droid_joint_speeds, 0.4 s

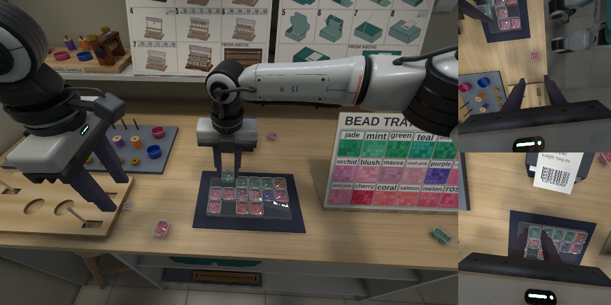R joints 97 8 -102 80 -82 80 -108, 478 7 60, 0 0 -100, -3 -100 0, 34. L joints 112 57 -97 126 106 -93 -21, 350 221 163, 0 1 -100, -100 0 0, 51. Torso joints 272. Base. Camera 150 1 482, 69 1 -72, 1 -100 0

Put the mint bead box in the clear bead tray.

[-0.04, 0.04, -0.04, 0.10, -0.06, -0.06, 0.06, 0.78, 0.00, 0.00, 0.00, 0.00, 0.00, 0.00, 0.00, 0.60, 0.000, 0.000, 0.000, 0.000]
